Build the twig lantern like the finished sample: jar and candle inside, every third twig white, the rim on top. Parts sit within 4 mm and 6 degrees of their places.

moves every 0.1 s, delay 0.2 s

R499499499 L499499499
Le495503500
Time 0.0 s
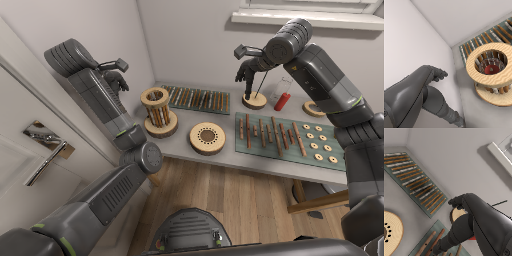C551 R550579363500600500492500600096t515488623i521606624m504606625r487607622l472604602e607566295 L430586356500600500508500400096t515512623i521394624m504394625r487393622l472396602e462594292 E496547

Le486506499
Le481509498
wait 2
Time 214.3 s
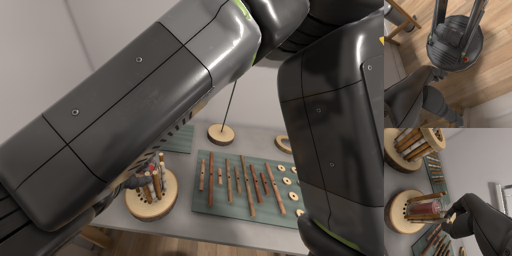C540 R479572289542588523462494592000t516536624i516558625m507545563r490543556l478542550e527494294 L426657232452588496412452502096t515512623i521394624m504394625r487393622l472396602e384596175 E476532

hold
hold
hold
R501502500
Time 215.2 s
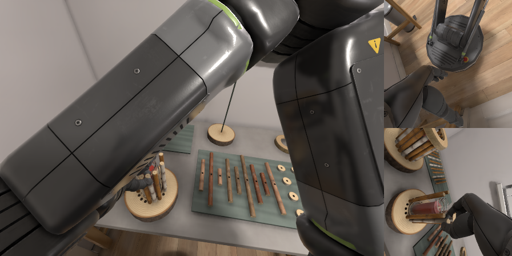C540 R479574289542588523462494592000t516536624i516558625m507545563r490543556l478542550e526495294 L426657232452588496412452502096t515512623i521394624m504394625r487393622l472396602e384596175 E476532

R501500500t500498500i500501500
Rt500498500i500502500
Rt500498500i500502500
hold
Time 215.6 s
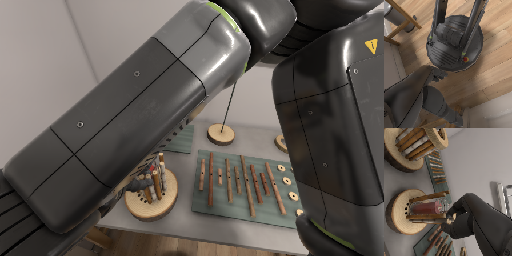C540 R479574289542588523462494592003t515535624i516560625m507545563r490543556l478542550e526495294 L426657232452588496412452502096t515512623i521394624m504394625r487393622l472396602e384596175 E476532

Rt500498500m500499503r500498502l500499502
R501497500m500500504r500499504l500499503
R501489500m500497506r500497505l501498506
R501481501m500499507r500499506l501499504
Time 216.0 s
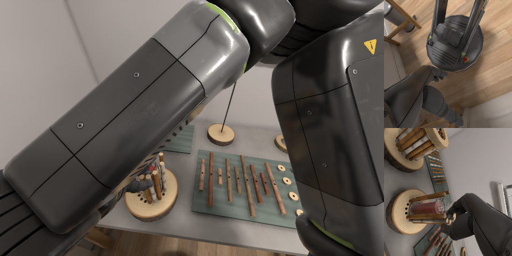C540 R479574289542588523462494592005t515533624i516562625m507545563r490543556l478542551e526495294 L426657232452588496412452502096t515512623i521394624m504394625r487393622l472396602e384596175 E476532

R499479509498496502500m500500504
R497483519496491502500i499500500m500501504r500500504l501499503
R494491533494486503500r500500502
R491497543493483504500r500500502e536517528
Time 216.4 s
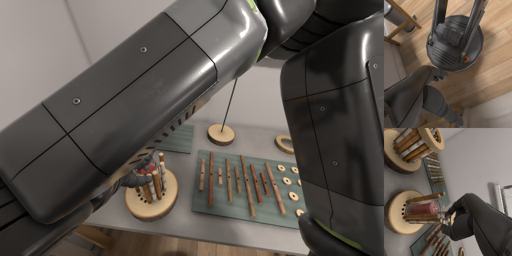C540 R478568292540589523459495591006t515532624i516562625m507543571r490540563l479540556e533494297 L426657232452588496412452502096t515512623i521394624m504394625r487393622l472396602e385596175 E476532

R489501549493482505500m499500502r500500502l500500502e538522529
R488502551493482505500e536526528
R489506550493481505500e533531527
R489510550493481505500e529533524
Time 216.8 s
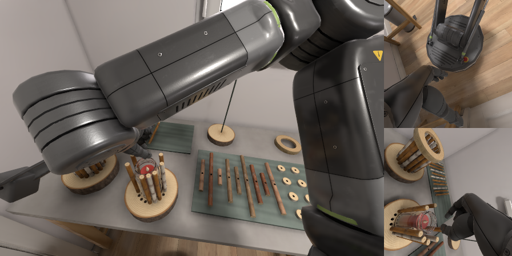C540 R473567308530593522440501580006t515532624i515562626m506543573r490540566l479539559e547502308 L425657232452588496412452502096t515512623i521394624m504394625r487393622l472396602e384596175 E476532

R489516548493481505500e524535522
R489521546492481505500e518537520
R491526543492481505500e515537518
R492532540492482505500
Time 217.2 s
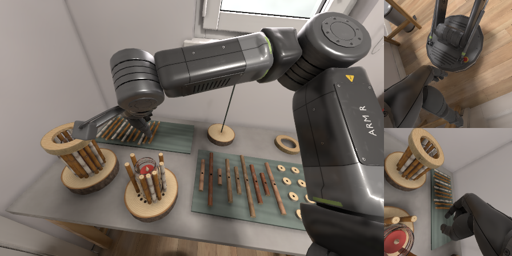C540 R468572328520596518421504561006t515532624i515562626m506543574r490540566l479539560e557516317 L425657232452588496412452502096t515512623i521394624m504394625r487393622l472396602e384596175 E476532

R492534538493481505500
R491535537493481505500
R491535537493481505500
R491535537493482505500
